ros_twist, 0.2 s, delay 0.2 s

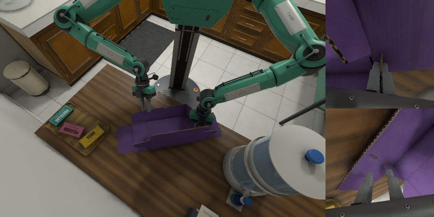R 567 -171 113, 58 19 -80, 24 89 38, 25. L 615 105 38, 39 -3 -92, 3 100 -1, 2. Base. Camera 910 -56 806, -46 -4 -89, -14 99 3

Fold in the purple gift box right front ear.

right_twist: {linear: {x: -0.015, y: -0.071, z: -0.021}, angular: {x: 0.43, y: 0.14, z: -0.58}}
right_gripper: {position: 0.032}
left_twist: {linear: {x: 0.000, y: -0.002, z: 0.000}, angular: {x: 0.00, y: 0.00, z: 0.00}}
left_gripper: {position: 0.001}
cmd_vel: {linear: {x: 0.000, y: 0.000}, angular: {z: 0.00}}
